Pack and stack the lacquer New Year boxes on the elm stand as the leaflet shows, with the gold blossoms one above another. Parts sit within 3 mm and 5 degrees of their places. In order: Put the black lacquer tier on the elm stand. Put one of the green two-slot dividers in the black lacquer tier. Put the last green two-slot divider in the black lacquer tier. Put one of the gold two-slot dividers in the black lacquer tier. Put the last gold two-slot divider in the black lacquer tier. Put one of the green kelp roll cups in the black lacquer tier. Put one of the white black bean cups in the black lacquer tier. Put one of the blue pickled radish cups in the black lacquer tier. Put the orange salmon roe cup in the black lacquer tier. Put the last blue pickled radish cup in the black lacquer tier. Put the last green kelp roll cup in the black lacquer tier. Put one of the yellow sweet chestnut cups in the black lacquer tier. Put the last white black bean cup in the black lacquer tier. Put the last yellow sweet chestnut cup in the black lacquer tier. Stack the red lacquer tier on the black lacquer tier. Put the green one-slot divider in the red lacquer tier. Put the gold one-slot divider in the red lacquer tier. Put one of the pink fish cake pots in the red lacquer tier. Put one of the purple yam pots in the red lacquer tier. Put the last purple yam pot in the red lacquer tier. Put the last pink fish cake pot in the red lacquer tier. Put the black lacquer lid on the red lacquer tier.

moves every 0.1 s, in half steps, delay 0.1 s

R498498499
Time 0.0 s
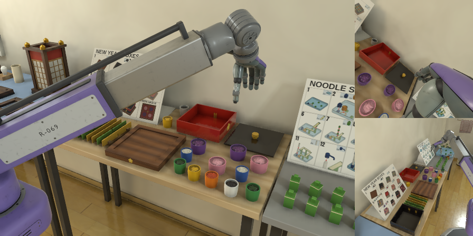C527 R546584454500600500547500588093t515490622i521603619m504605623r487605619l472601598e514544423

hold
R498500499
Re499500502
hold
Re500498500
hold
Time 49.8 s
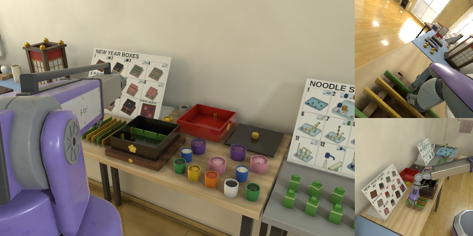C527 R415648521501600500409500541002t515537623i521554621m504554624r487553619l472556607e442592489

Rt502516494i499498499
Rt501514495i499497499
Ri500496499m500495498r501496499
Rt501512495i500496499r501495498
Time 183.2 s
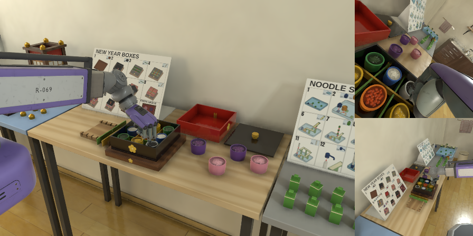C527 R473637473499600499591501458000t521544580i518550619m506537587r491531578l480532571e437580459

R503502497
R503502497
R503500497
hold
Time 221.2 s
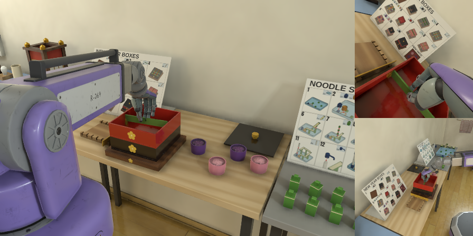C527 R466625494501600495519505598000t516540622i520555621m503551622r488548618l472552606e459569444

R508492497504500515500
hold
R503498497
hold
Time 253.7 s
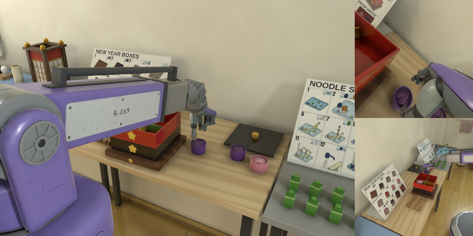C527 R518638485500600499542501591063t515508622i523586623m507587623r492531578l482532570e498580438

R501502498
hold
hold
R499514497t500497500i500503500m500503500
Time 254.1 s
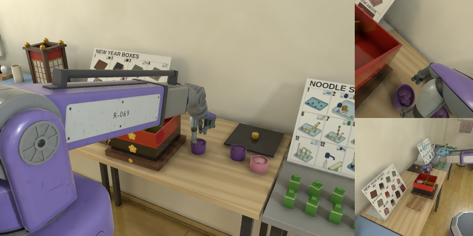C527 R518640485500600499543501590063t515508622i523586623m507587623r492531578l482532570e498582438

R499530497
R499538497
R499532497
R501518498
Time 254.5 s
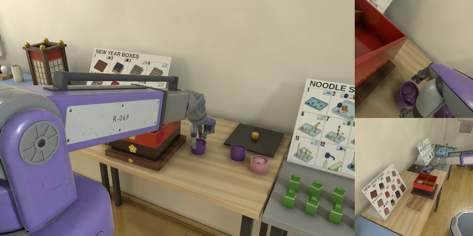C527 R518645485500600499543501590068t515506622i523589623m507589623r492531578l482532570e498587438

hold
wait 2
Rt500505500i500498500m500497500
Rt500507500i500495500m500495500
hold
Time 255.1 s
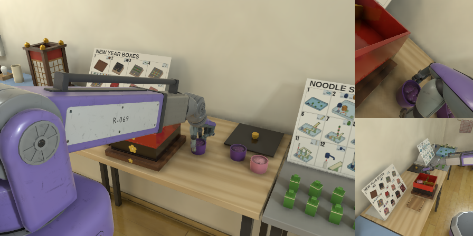C527 R518647485500600499543501590068t515506622i523589623m507589623r492531578l482532570e498589438

Rt500502500i500495500m500495500
Ri500495500m500495500
Rt500500499
Rt500502500
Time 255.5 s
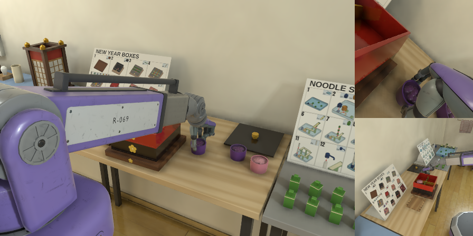C527 R518647485500600499543501590056t515512623i523582623m507583623r492531578l482532570e498589438

Rt500501500i500499500
Rt500505499i500497500m500496499r500500499l501500500
Rt500511499i500494500m499493499r500499496l501499497
Rt501515498i500492500m499492499l502499496
Rr500499496
R498488499t501515498i499491500m500492499r500499496l502500496
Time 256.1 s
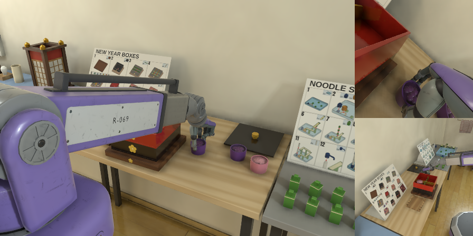C527 R518647485500600499543501590052t515513622i524580623m506579623r492531575l483531567e498589438

R498470499t500513498i499492499r500499496l501499496
R498444499500498500500t500511498i499493499m500493498r500499496l501499496
R496420498m500494498r500499496l501499496
R488404497500496500500t500508499i500495500m500496499r500499496
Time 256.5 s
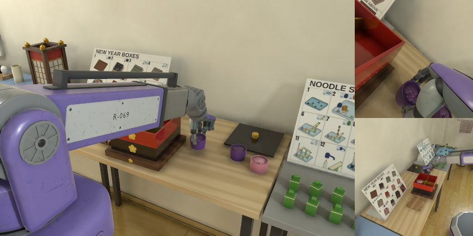C527 R518642485500600499542501591051t515513622i524579623m506579623r492530572l483530563e497584438

R478396499500492500500t500506499i500496500m500497499r500499496l500501498
R465396500500486500500t500504499i500496500m500497500r500500497l500501500
R450404499500480500500i500497500r499501499l500501502
R432418500500474500500t500503499r499501501l500501504
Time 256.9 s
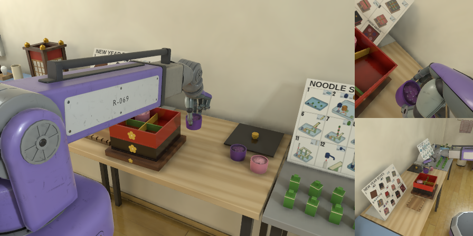C527 R512619485500600499535501594052t515513622i524580623m506580623r492529568l483530559e494567437

R417436500502468501500r499501502l500501504
R408454500502464501500i499496500r500500502l500501504
R403468500499462502500t500504499i499495500
R401482501499460502500t500505499m500496499r500500499l501500501
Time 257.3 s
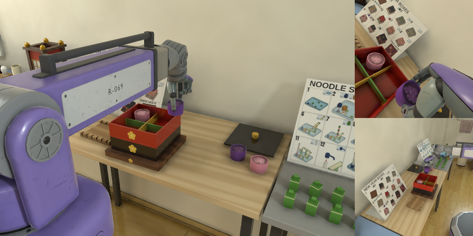C527 R497607485501600500516500599053t515513622i524581623m506580623r491530571l483531563e485555435

R399492501499460502500t500506499m500495499r500500497
R399498501501460503500l501500499
R401504501501462503500i500495500r500500496l501500499
R403512500499462502500l501500499
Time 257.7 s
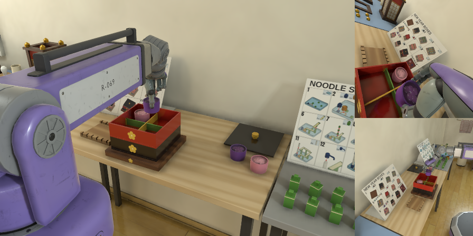C527 R474605486501600499485501599052t515513622i523580623m506580623r492530570l483531562e474553435

R410520501499464502500r500500497
R428526500501470503500i499495500r500500497
R454530499501482503500
R477526498499490502500
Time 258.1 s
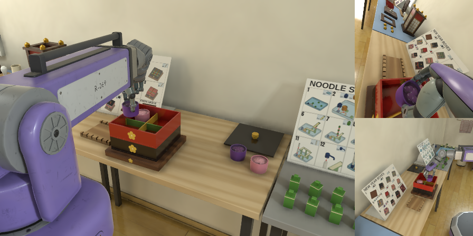C527 R458609486501600499464501593052t515513622i524580623m506580623r492530569l483531561e465556437

R490514498
Rt500509499i499494500m500494499r500500497l501500499
Rr500500496l501500498
Ri500493500
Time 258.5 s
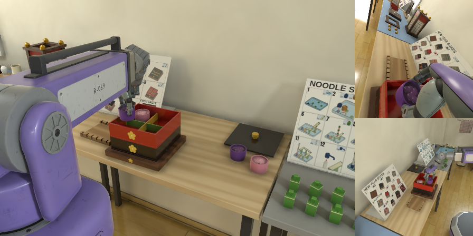C527 R455612486501600499460501592052t515513622i523580623m506580623r492529568l483531560e463559438

Rt501510499r499500496l500500498
hold
R503508499
R502526501501500503500t501512498i499493499m500494499
R502542501
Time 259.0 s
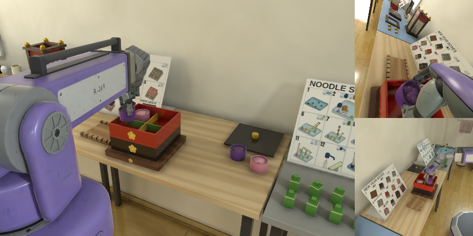C527 R455614486500600499460501592052t515512622i524579623m506579623r492529564l483531557e463560438

R503550499
R501548498t500508499i499495500m500496499
R501542498t500506499i499496500m500497499r500500499l501500502
R501528498500500500500t500504499r500500501l501500504
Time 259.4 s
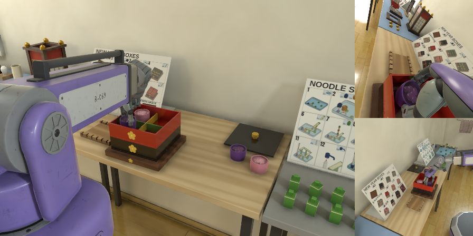C527 R455623486499600499460500592052t516513622i523580623m506579623r492529564l483531557e464568439

Ri500497500m500497500r500500503l501500505
Rr500501504l501500505
Rt500505499i500495500m500496499
Rt500506499i499494500m500495499r499500500
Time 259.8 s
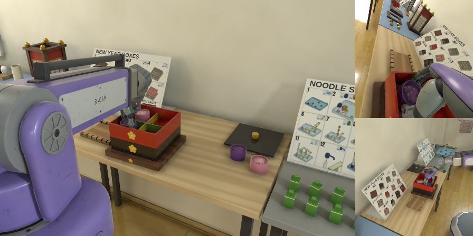C527 R455627486499600499460501592052t516513622i524581623m506580623r492530569l483531562e464571439

R501500498t500503500i500497500m500498500r500500499l501500500
R501500498500502500500t500499500i500501500m500500501l500500499
R501500498500506500500m500501500
R501500498500506500500i500501500m500501500
R501498498500506500500t500499500i500501500m500501500
Rt500498500i500502500m500502500
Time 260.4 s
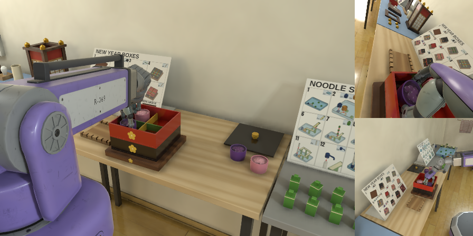C527 R455627486499600499463501593055t515512622i524582623m506581623r492530569l483531561e463571438

R501498498500504500500t500495500i500504500m500504500
R501496498500500500500t500496500i500504500m500505500r500500501l500500502
R501486498t500499500r499500503l500501504
R503472499r499501504l500501505
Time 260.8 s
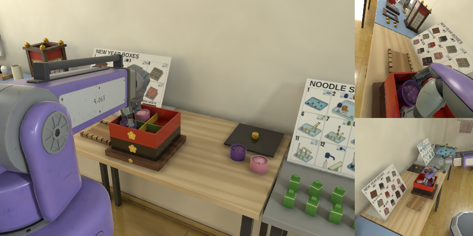C527 R455627486499600499465501594063t515508622i524586623m506585623r492530569l483531561e463571438

R505458498r499502504l500501504
R508450497m500500499r500501503
R524450495r500501503l500501502
R550460492500504500500l500501502
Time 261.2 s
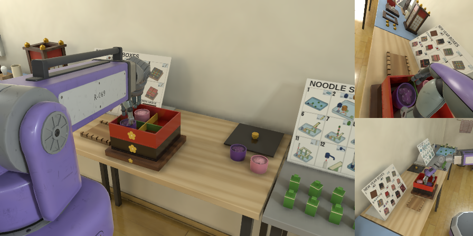C527 R455621486500600499464501593063t515508622i524587623m506587623r491531574l482532565e463565438

R579472490500510500500r500500502l500501502
R599486485500516500500r500500502l500500504
R610496486500518500500
R612504485500520500500l500500501
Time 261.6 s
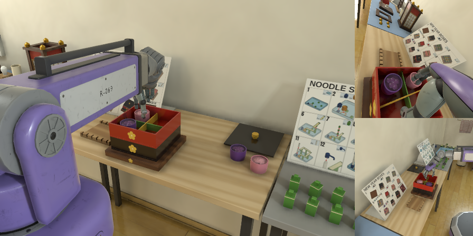C527 R467614485499600499469501595063t515509622i524587623m506587623r491532577l482533568e474560436

R614508486501522498500l500500501
R612512485501522498500
R612514485499522497500
R612516485499522497500
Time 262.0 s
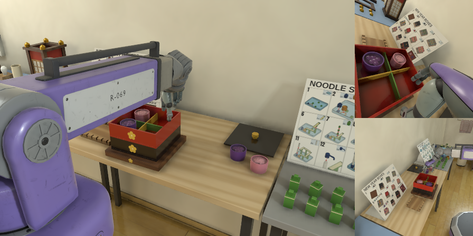C527 R493615482499600499485500599063t515509622i524587623m506587623r491532578l482532570e490562433

R612518485499524497500
R612522485501524498500
R610524486501522498500
R610526486501522498500
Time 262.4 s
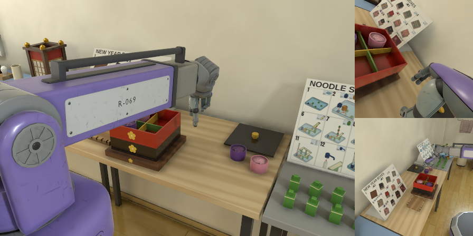C527 R516619479499600499501501600063t515509622i524587623m506587623r491532578l482532570e506565431

R608530485499522497500
R605536486499520497500
R598546487499520497500
R586558488501518498500
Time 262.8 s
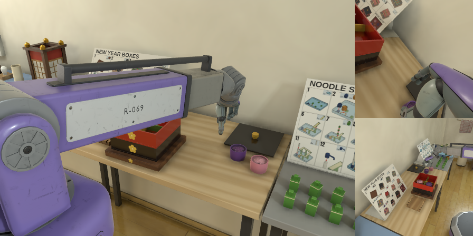C527 R539626476499600499516501599063t515509622i524587623m506587623r491532578l482532570e522571430

R561558490501512498500
R536552494501506498500
R512536497499504497500
R503516499
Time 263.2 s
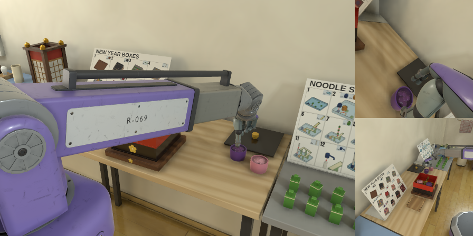C527 R553637475499600499525501597063t515509622i524587623m506587623r491532578l482532570e532581430

R498502499
hold
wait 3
R498500499
hold
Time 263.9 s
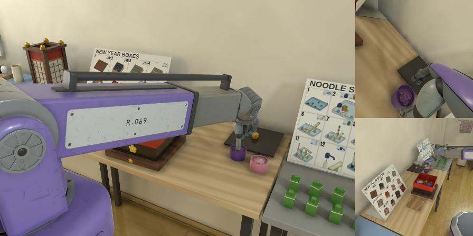C527 R553640475500600499526501596063t515509622i524587623m506587623r491532578l482532570e532583430

hold
R501498498
hold
R501500498t500498500i500502500m500502500
R500514500t500497500i500503500m500503500
R500528500
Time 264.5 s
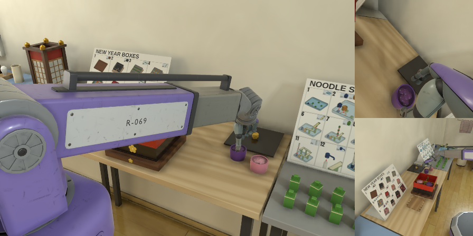C527 R553640475500600499526501596064t515508622i524587623m506587623r491532578l482532570e532583430

R500534500
R499530497
R499518497
hold
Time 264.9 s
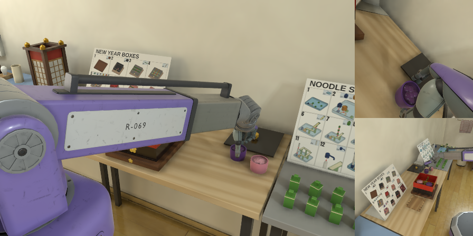C527 R553647475500600499526501597069t515506622i524590623m507589623r491532578l482532570e532589431

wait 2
Rt500504500i500498500m500496500
Rt500506500i500494500m500495500
Ri500495500m500495500
Ri500495500m500495500
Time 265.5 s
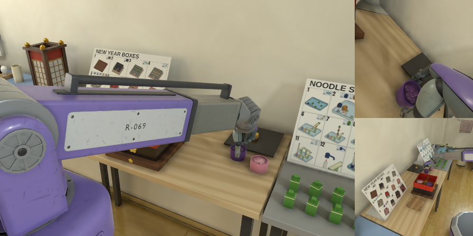C527 R553647475500600499526501596063t515509622i524587623m506587623r491532578l482532570e532589431

Ri500495500m500495500
Ri500496500
Rt500502500
hold
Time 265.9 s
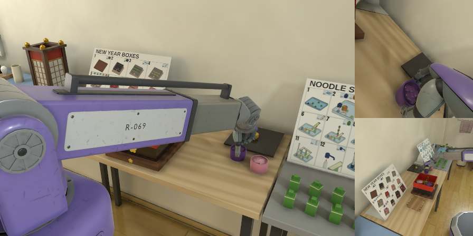C527 R553647475500600499526501596055t515511622i524581623m506581623r491532578l482532570e532589431

Rt500508499i500496500m500497500r500499497l501500499
Rt501513498i499493500m500494499r500499496l502499496
R498488499t501514498i499492500m500493499r500499496
R498472499t501515497i499490499m500491498r500499496l502499496
R493450501500502500500t501514498r500499496l501499496
R480430504500506500500r500499496l501499496
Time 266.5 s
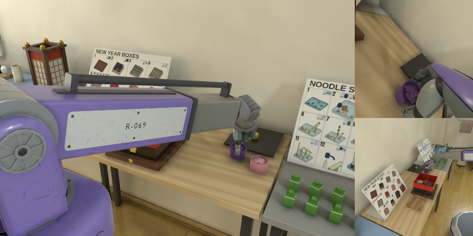C527 R553645475500600499526501596052t515513622i524580623m506580623r492531574l483531566e532587431

R462418511500512500500t500512498i499492500m500493499r500499496l501499496
R442420518500518500500t500511498i500494500m500495499r500499496l501500497
R427428522500524500500t500509499i500495500m500496500r500499496l501500497
R419438525502528501500t500507499r500499496
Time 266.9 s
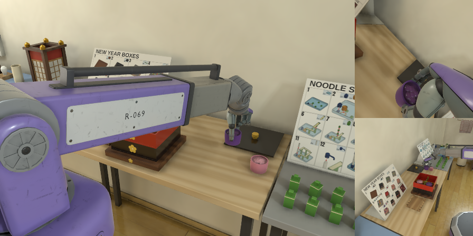C527 R546630477500600499534501594052t515513622i524580623m507580623r492529570l484530561e523574432

R413446527502530501500t500506499i499495500r500500496l500501499
R411452528500530500500m500496499l500501501
R408456529500530500500t500505499i499496500r500501499l500501502
R408460529500530500500m500497499l500501503
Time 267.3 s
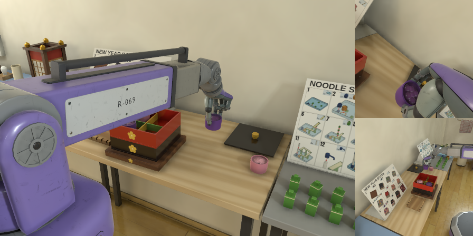C527 R528618483500600499553501585052t515513622i524580623m507580623r492529567l483530558e503565437

R406462528500532500500t500506499i500495500m500496499r499501500
R406466528500532500500t501507499i500494500r499500499
R405470530499532502500t501509499m499494500r500500497l501500500
R403474531501532503500t501510498i499493499m499494499r500500496l501500498
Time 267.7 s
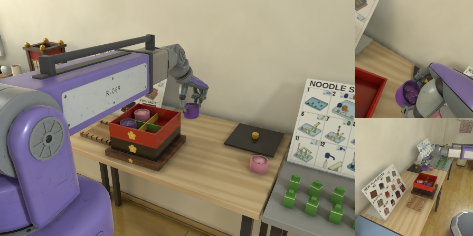C527 R511612488500600499569500573052t515513622i524580623m507580623r492530568l483531560e482559444

R411486528502530501500t500511498
R421500524500526500500t500510499i499493500r500500496l501500498
R446514517499518502500t500508499i500494500m500496499
R469524510499510502500t500506499i500495500r500500499l501500501
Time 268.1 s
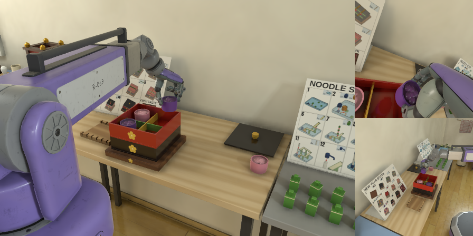C527 R490608495500600500584500554052t516513622i524580623m506580623r492529565l483531558e463556452

R488522503t500506499m501497500l501500503
R496510498500502500500i499496500r499500501
R499500497t500505499r499500501l500500503
Rr499500501l500500503
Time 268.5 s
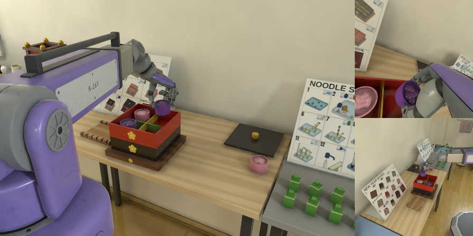C527 R486612497500600499587500549052t515513622i524580623m507580623r492529566l483531558e459560455

Rr500500501l501500503
Rt500506499i500495500
Rt500507499i500494500m500495499r500500499l501500501
Rt500508499r500500497l501500499
hold
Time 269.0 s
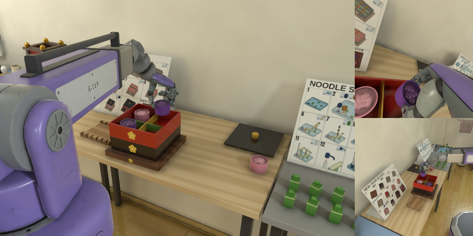C527 R485612497500600499587500549052t516513622i524580623m507580623r492529568l483531561e459560455

R503498497t500509499i499494500m500495499r500500496l501500498
hold
Rt500510499i499493500m500494499r499500497l500500499
Rl500500499
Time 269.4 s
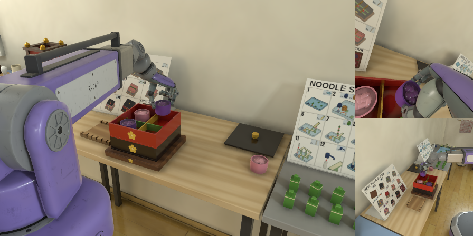C527 R486612497500600499587500549052t515513622i524580623m507580623r492529566l483531558e459560455

Rt500512498
R502500496t501515497i499492499m499493498r500500498
R502516496502500501500
R502534496m500492498
R501548498t501512498m500493499
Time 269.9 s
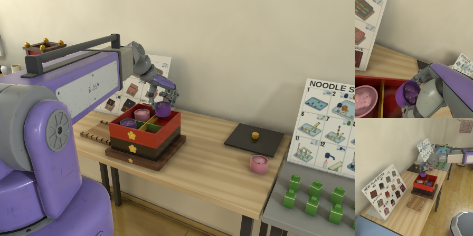C527 R486615496500600500587500549051t515513622i524580623m506580623r492529564l482531557e459561455

R501550498t500509499i499493500m500494499
R501544498t500507499i500494500m500496499
R502534496t500506499i500495500l501500502
R502518496t500505499m500497500r500501501l501500503
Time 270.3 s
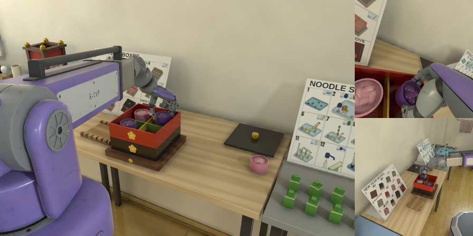C527 R486625497500600500587500549052t515513622i524580623m506580623r492529564l482530557e459570455

Rr499501502l501501504
Rt500506499m500496500
hold
R501500498t500505499i499496500m500497499r500500499l501500501
R501500498500498500500t500502500i500499500m500499500r500500499l501500500
R501500498500496500500t500499500i500501500m500501500l500500499
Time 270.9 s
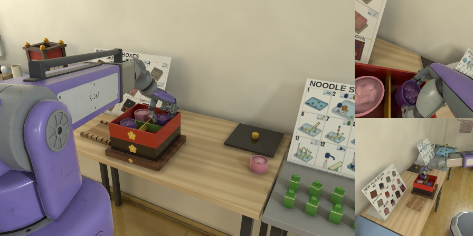C527 R486627496500600500587500549052t515513622i524580623m506580623r492530567l482531560e459572455

R501500498502496501500
R501500498502494501500t500499500i500501500m500501500
R501498498500494500500t500499500i500501500m500501500
R501498498500496500500t500497500i500503500m500503500
